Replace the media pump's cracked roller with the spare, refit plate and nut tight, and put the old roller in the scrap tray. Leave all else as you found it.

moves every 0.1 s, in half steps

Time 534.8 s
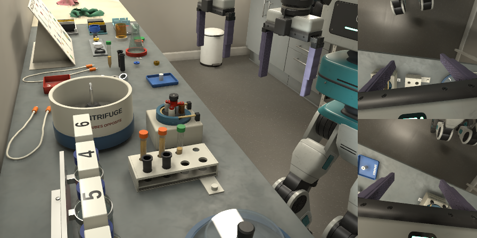C529 R530594535500600500555500416128e564523602 L568589456500600500555500416128e628532412

hold
B500500497
B501500490
B503500480
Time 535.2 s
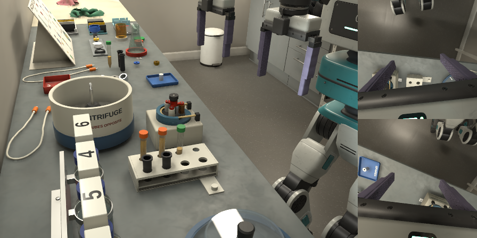C529 R531593537500600500553500415128e565523603 L566589457500600500553500415128e626532412

B504500470
B505500460
R500500502 L499500502 B507500451
B508499443
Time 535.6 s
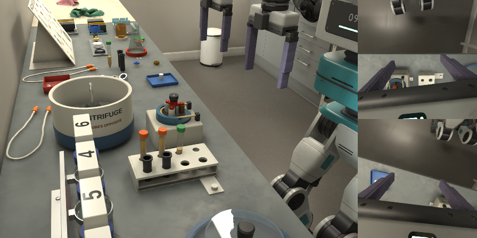C529 R532593553500600500541500409128e574523613 L557589469500600500541500409128e612532415

B508499437
R500500502 B509499432
B510500427
R500500502 L500500500 B510500423
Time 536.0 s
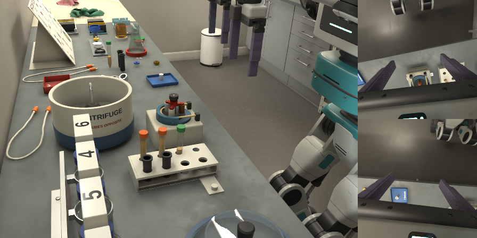C529 R538593574500600500524500403128e592523627 L547589487500600500524500403128e589532426

B510499421
B510499421
B510499422
L500500500 B510499424
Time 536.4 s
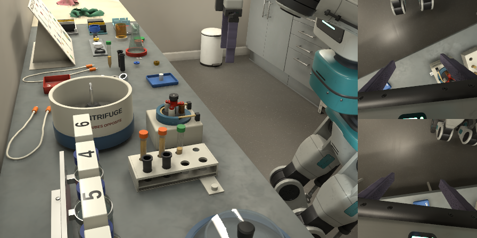C529 R554594603500600500497500400128e617523638 L539589516500600500497500400128e565532444

B510499428
B509500432
B508500438
R500500498 B507500445
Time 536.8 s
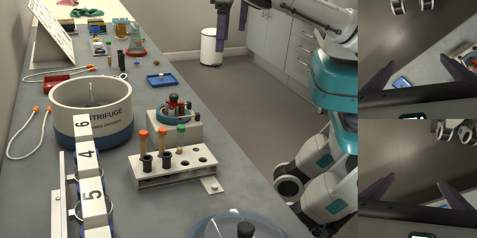C529 R570593621500600500477500403128e640523643 L538589539500600500477500403128e549532463

L500500498 B506499453
B505499461
B504500471
B502500481
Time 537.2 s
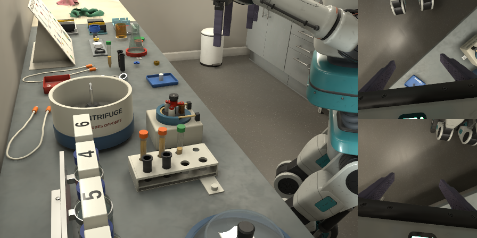C529 R580594629500600500466500406128e654523643 L539589551500600500466500406128e541532476

R498498499 L500500498 B501500491
R498500499 L500500498 B504500503
B513501516
B525501530
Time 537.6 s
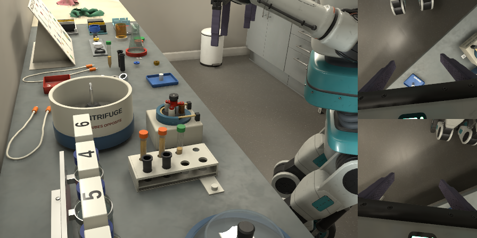C529 R577593628499600500467500405128e650523644 L537589550500600500468500405128e539532476

R494502499 L496502499 B536501543
L496502499 B545502554
R498500499 B552503563
B557504569
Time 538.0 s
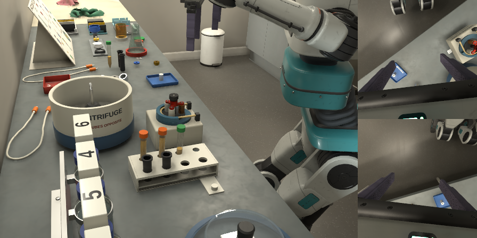C529 R541594622500600500483500402128e611522648 L514589538500600500483500401128e528532465

R498500499 B559504573
L500500498 B559504573
B557504570
B553503565
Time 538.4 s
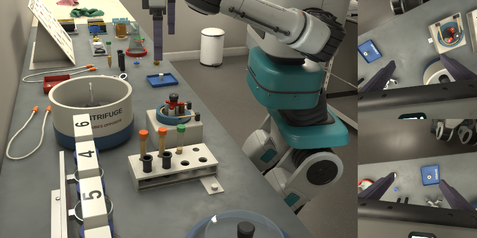C529 R489594600500600500507500400128e557522644 L484589512500600500508500400128e516532447

B546502557
B537502546
B527501533
R504498501 L503498503 B516501520
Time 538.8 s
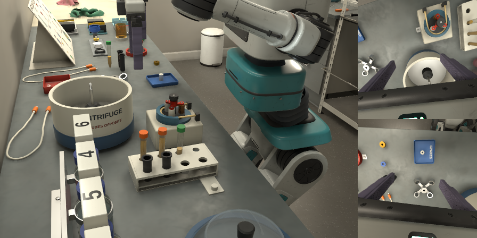C529 R465594583500600500520500402128e523522634 L471589496500600500520500402128e511532434

hold
R503498505
R503498503
hold
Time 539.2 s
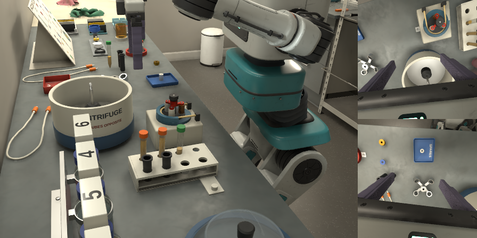C529 R465593583500600500520500402128e521523634 L471589496500600500521500402128e511532433

hold
hold
hold
L503500497500504500500
L507500496500510500492
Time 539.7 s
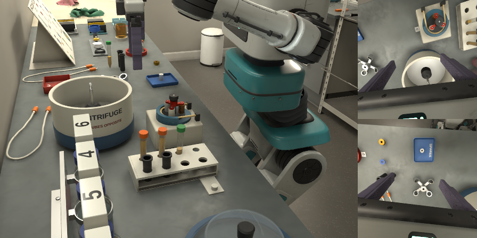C529 R465593583500600500521500402128e520523634 L471589495500600500519500402128e511532432

L515500492500520500500
L522500487500530500485
L525500484500534500500
L525500486500536500493
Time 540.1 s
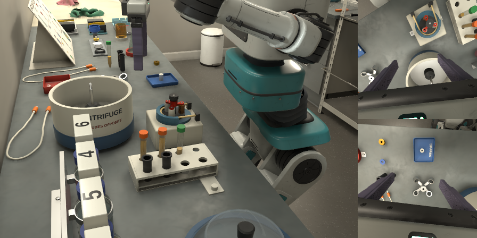C529 R465593583500600500521500402128e520523634 L475589493500600500499500400113e512533428

L527500485500536500500
L527500485500536500493
L527500483500536498500
L527500483500536498493e510502479
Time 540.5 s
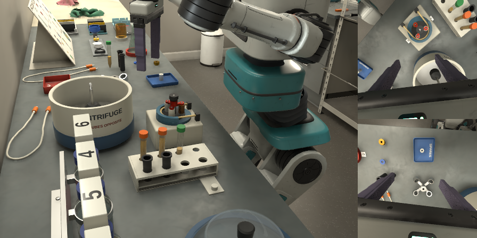C529 R465593583500600500521500402128e520523634 L482589489500600500469500405092e514535423

L527500485500536500500e512500479
L527500485500536500493
L527500485500536498500
L525500484500536498493
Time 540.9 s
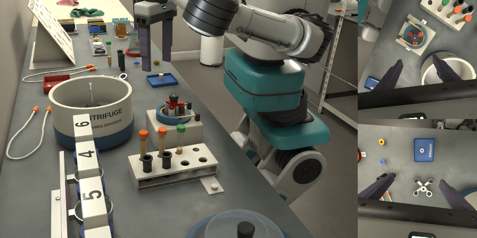C529 R465593583500600500521500402128e520523634 L487589486500600500446500416085e516536418

L525500486500536500500
L527500485500536500493
L527500483500536500500
L527502483500536500493
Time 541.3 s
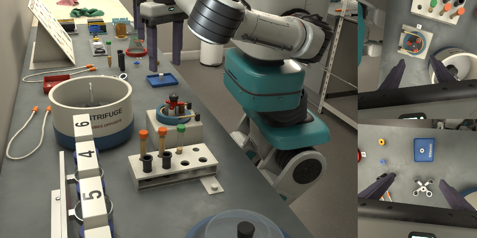C529 R465593583500600500521500402128e520523634 L494589482500600501423500436064e519538414

L525504486500536500500
L525512486498534499496
L522530487498528499500e509514484
L514546491500520500500
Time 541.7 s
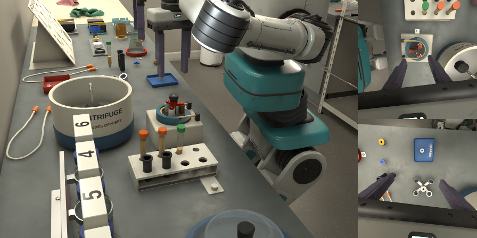C529 R465594583500600500521500402128e520523634 L499594479500600500410500456060e520541410

L507544496500512500500
L504532499
L502518500
L500508500
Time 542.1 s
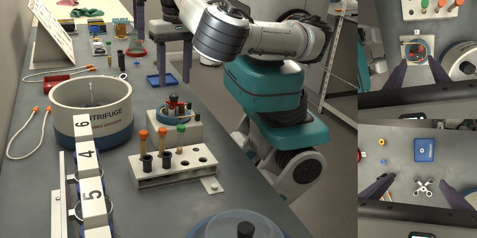C529 R465593583500600500521500402128e520523634 L500600479500600500409500460060e521545408

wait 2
L500500500
hold
L500502500500500500490
L500512498
L501526498500500500480
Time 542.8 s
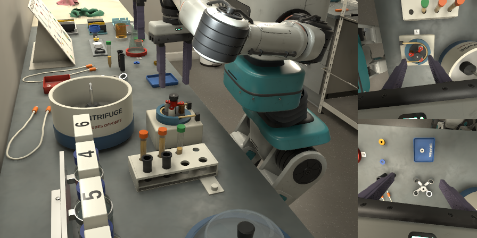C529 R465593583500600500521500402128e520523634 L499601479500600500409500459060e521545408

L501538498
L500546498
L500540498
L500528500
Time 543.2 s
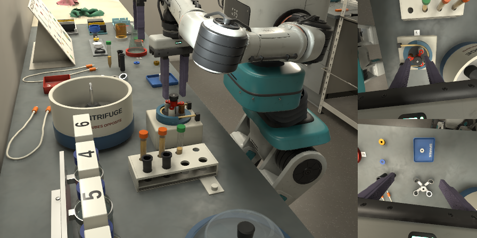C529 R465593583500600500521500402128e520523634 L500609479500600500409500459040e520550407

hold
L500504500
L500500500500500500475
hold
hold
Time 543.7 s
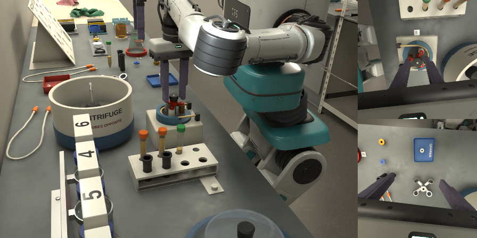C529 R465593583500600500521500402128e520523634 L500612479500600500409500459040e520551407

hold
hold
hold
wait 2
L500500500502468500500
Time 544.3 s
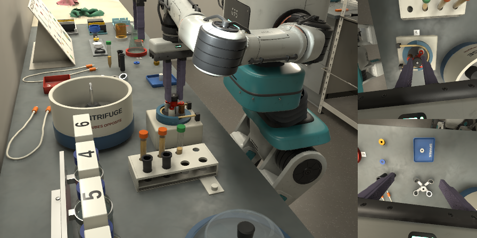C529 R465593583500600500521500402128e520523634 L499612479500600500409500459024e520551407

L500500500502434500500e504488499
L500500500500416500500
L500500500500406500500
L500500500500400500500
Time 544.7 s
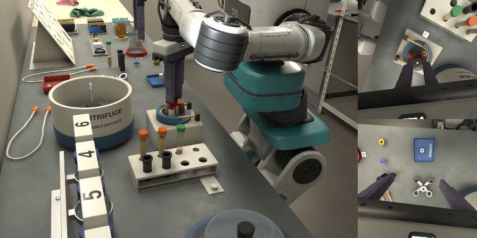C529 R465593583500600500521500402128e520523634 L500612479500600500447500415024e521549407

L500500500500398500500
L500500500502398500500e504484501
L500500500502400500500
L500500500502400500500
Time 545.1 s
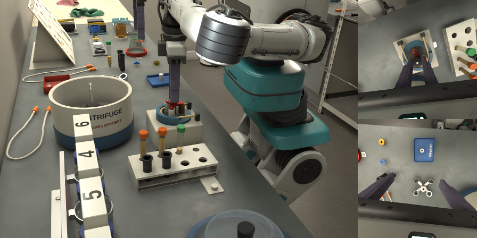C529 R465593583500600500521500402128e520523634 L500612479500600500521500402024e521546407

L500500500500398500500
L500500500500398500500e504484499
L500500500500400500500
L500500498500400500500
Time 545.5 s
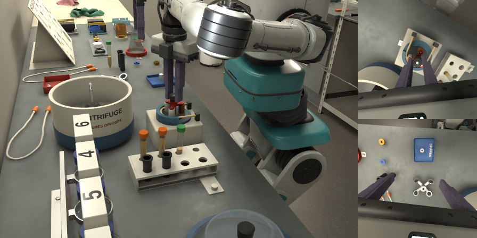C529 R465593583500600500521500402128e520522634 L500612479500600500577500436024e522543407

L500500498500404500511
L500500498500428500500e506486499
L500500498500456500500
L500500498500480500500
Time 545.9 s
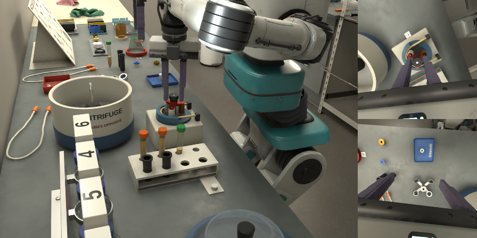C529 R465594583500600500521500402128e520523634 L500612478500600500600500495035e523540407

hold
hold
hold
hold
L500500502500530500500
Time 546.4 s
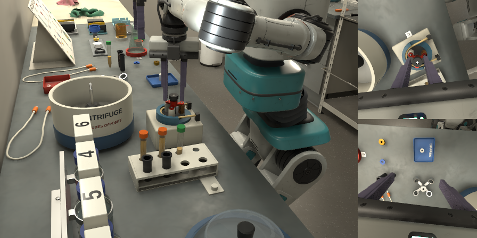C529 R465593583500600500521500402128e520523634 L499612478500600500600500494035e523540407

L500500502500564500500
L500500500500586500500
L501500498500598500500e499512496
L500500500500604500500
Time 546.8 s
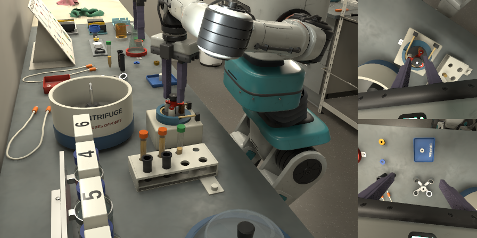C529 R465593583500600500521500402128e520523634 L500611478500600500575500433035e522543407

L500500500500606500500
L500502500500604500500
L500500500500604500500e498512499
L500500500500606500500
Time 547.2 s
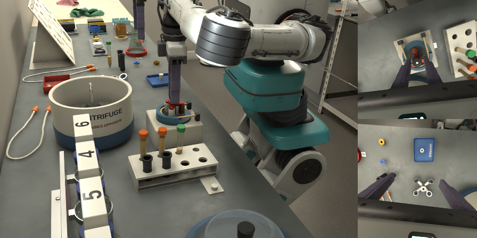C529 R465593583500600500521500402128e520523634 L499611478500600500505500400035e521547406

L500500500500606500500
L500500500500604500500e498508500
L500500500500604500500
L500500500498604500500
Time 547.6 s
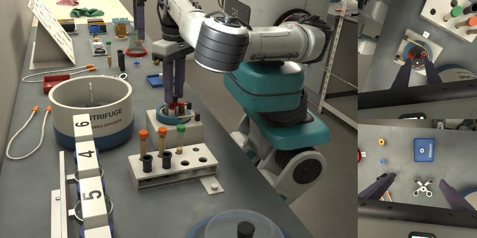C529 R465593583500600500521500402128e520523634 L500611479500600500440501420035e521549406

L500500500500604502500
L500500500500606500500
L500500500500606500500e498506500
L500500500500604500500
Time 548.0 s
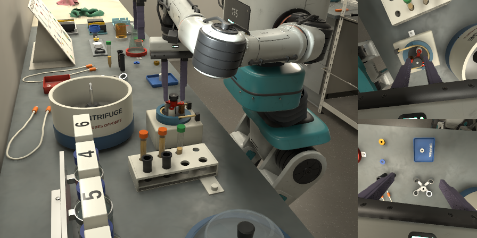C529 R465593583500600500521500402128e520522634 L500611479500600500400500497035e520552407

L500500500500604502500
L500500500500604502500
L500500500500604500500
L500500500500606500500e499504502
